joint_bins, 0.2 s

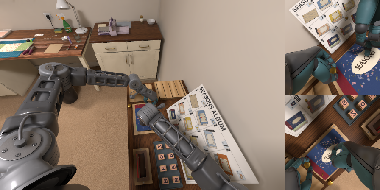R joints 68 -10 -91 80 59 -71 -152, 422 274 72, 37 75 -55, -24 -49 -83, 0, tips 33 78 94, 29 110 121, 5 40 64, -10 37 58. L joints 65 71 -88 102 95 -36 -29, 511 308 31, 0 1 -100, -64 77 1, 17, tips 16 -31 124, 24 -63 125, 6 -63 125, -10 -41 64. Torso joints 435. Base. Head 48 55. Camera 209 54 686, 39 43 -82, 74 -67 0

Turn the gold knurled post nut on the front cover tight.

128 128 128 128 128 128 128 0 128 128 128 128 128 128 128 128 128 128 128 128 123 115 140 103 172 91 42 5 127 131 130 128 128 129 128 127 130 128 128 127 128 128 128 128 128 128
